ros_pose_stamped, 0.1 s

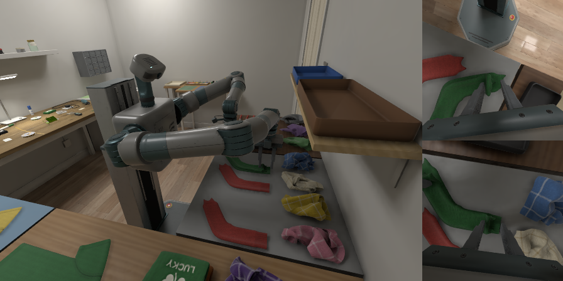R 592 97 792, 0 0 -100, 100 0 0, 45. L 391 207 792, 0 0 -100, -51 86 0, 45. Camera 591 -769 1377, -27 85 -46, 96 28 -5
right_pose: {position: {x: 0.5916, y: 0.0972, z: 0.7923}, orientation: {x: -0.706, y: -0.708, z: 0.002, w: 0.000}}
right_gripper: {position: 0.0451}
left_pose: {position: {x: 0.3914, y: 0.2074, z: 0.7920}, orientation: {x: 0.266, y: -0.964, z: 0.001, w: 0.000}}
left_gripper: {position: 0.0450}

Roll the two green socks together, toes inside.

right_pose: {position: {x: 0.5919, y: 0.0968, z: 0.8133}, orientation: {x: -0.706, y: -0.709, z: 0.002, w: 0.000}}
right_gripper: {position: 0.0481}
left_pose: {position: {x: 0.3904, y: 0.2079, z: 0.8130}, orientation: {x: 0.266, y: -0.964, z: 0.002, w: 0.000}}
left_gripper: {position: 0.0480}
